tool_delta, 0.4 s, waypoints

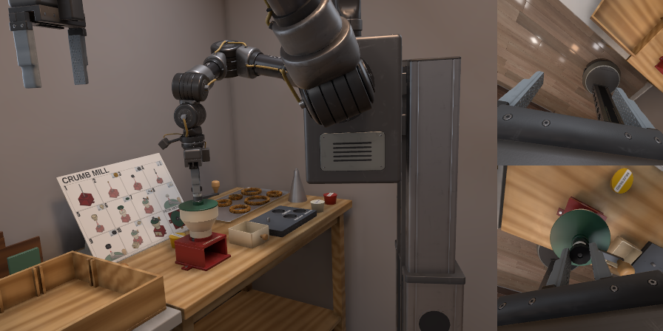R -168 319 1300, 0 100 0, -6 0 100, 29. L -275 -7 690, 0 100 0, 19 0 98, 110. Base. Camera 539, -1 20 98, 100 6 0

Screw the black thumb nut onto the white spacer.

R500501501500500608471 L500500500
